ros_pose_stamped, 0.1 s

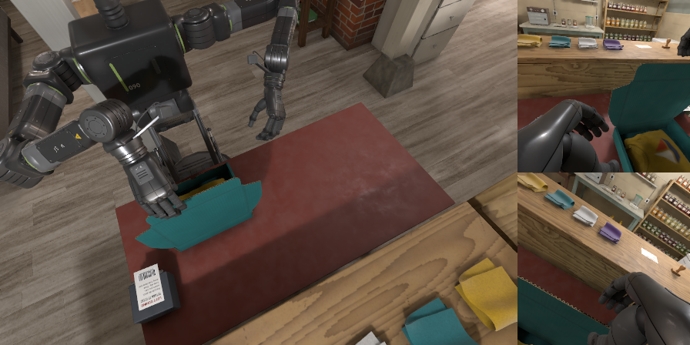R 534 -15 366, 2 14 -99, 100 2 2, 43, tips 15 18 124, 21 76 125, 4 76 125, -12 76 122, -28 78 109. L 370 260 277, 6 -67 -74, -100 -9 0, 42, tips 15 -18 124, 21 -75 126, 4 -76 126, -12 -76 121, -28 -78 110. Base. Camera 853 83 932, -45 16 -88, 42 91 -5
right_pose: {position: {x: 0.5338, y: -0.0153, z: 0.3662}, orientation: {x: -0.696, y: -0.714, z: -0.058, w: 0.042}}
right_gripper: {position: 0.0425}
right_thumb: {thumb_x: 0.0149, thumb_y: 0.0182, thumb_z: 0.1245}
right_index: {index_x: 0.0211, index_y: 0.0758, index_z: 0.1253}
right_middle: {middle_x: 0.0040, middle_y: 0.0757, middle_z: 0.1255}
right_ring: {ring_x: -0.0123, ring_y: 0.0760, ring_z: 0.1219}
right_little: {little_x: -0.0275, little_y: 0.0781, little_z: 0.1093}
left_pose: {position: {x: 0.3705, y: 0.2600, z: 0.2766}, orientation: {x: 0.690, y: -0.629, z: 0.264, w: 0.242}}
left_gripper: {position: 0.0425}
left_thumb: {thumb_x: 0.0145, thumb_y: -0.0179, thumb_z: 0.1241}
left_index: {index_x: 0.0210, index_y: -0.0753, index_z: 0.1256}
left_middle: {middle_x: 0.0041, middle_y: -0.0755, middle_z: 0.1256}
left_ring: {ring_x: -0.0125, ring_y: -0.0760, ring_z: 0.1214}
left_little: {little_x: -0.0280, little_y: -0.0783, little_z: 0.1095}
base: {forward: 0.0000, left: 0.0000, turn_left: 0.000}

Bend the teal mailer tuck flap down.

right_pose: {position: {x: 0.5373, y: -0.0146, z: 0.3413}, orientation: {x: -0.697, y: -0.714, z: -0.052, w: 0.044}}
right_gripper: {position: 0.0427}
right_thumb: {thumb_x: 0.0150, thumb_y: 0.0180, thumb_z: 0.1245}
right_middle: {middle_x: 0.0041, middle_y: 0.0756, middle_z: 0.1255}
right_ring: {ring_x: -0.0122, ring_y: 0.0764, ring_z: 0.1219}
right_little: {little_x: -0.0275, little_y: 0.0783, little_z: 0.1093}
left_pose: {position: {x: 0.3704, y: 0.2597, z: 0.2767}, orientation: {x: 0.690, y: -0.629, z: 0.264, w: 0.242}}
left_gripper: {position: 0.0427}
left_thumb: {thumb_x: 0.0147, thumb_y: -0.0177, thumb_z: 0.1241}
left_index: {index_x: 0.0210, index_y: -0.0754, index_z: 0.1256}
left_middle: {middle_x: 0.0041, middle_y: -0.0756, middle_z: 0.1255}
left_ring: {ring_x: -0.0124, ring_y: -0.0761, ring_z: 0.1214}
left_little: {little_x: -0.0280, little_y: -0.0785, little_z: 0.1095}
base: {forward: -0.0001, left: 0.0002, turn_left: 0.000}
